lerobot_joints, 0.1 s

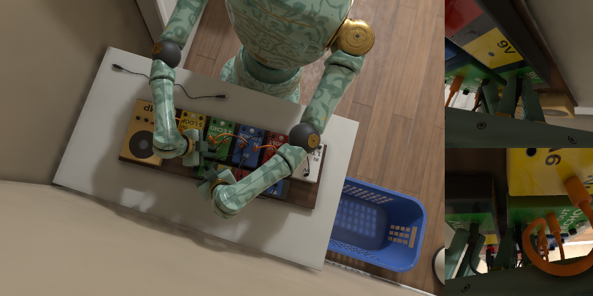R joints 91 0 -61 48 134 -115 -41, 581 54 881, -33 49 -81, -82 -57 -1, 10. L joints 93 11 -61 38 140 -120 -46, 641 76 881, -26 -54 -80, 91 -42 -1, 10. Torso joints 198. Base. Camera 709 177 1944, -15 -9 -98, -54 84 0
{"right_j1.pos": 90.6, "right_j2.pos": 0.3, "right_j3.pos": -61.2, "right_j4.pos": 48.0, "right_j5.pos": 134.1, "right_j6.pos": -115.2, "right_j7.pos": -40.9, "right_grip.pos": 9, "left_j1.pos": 93.5, "left_j2.pos": 10.9, "left_j3.pos": -61.0, "left_j4.pos": 38.2, "left_j5.pos": 139.8, "left_j6.pos": -120.1, "left_j7.pos": -46.5, "left_grip.pos": 9, "t1.pos": 197.8, "forward.pos": 0.0, "left.pos": 0.0, "turn_left.pos": 0.0}

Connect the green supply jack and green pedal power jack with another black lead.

{"right_j1.pos": 90.3, "right_j2.pos": -0.2, "right_j3.pos": -61.6, "right_j4.pos": 47.0, "right_j5.pos": 133.7, "right_j6.pos": -115.4, "right_j7.pos": -41.4, "right_grip.pos": 0, "left_j1.pos": 93.1, "left_j2.pos": 10.3, "left_j3.pos": -61.3, "left_j4.pos": 37.5, "left_j5.pos": 138.6, "left_j6.pos": -119.6, "left_j7.pos": -47.3, "left_grip.pos": 0, "t1.pos": 196.4, "forward.pos": 0.0, "left.pos": 0.2, "turn_left.pos": 0.0}
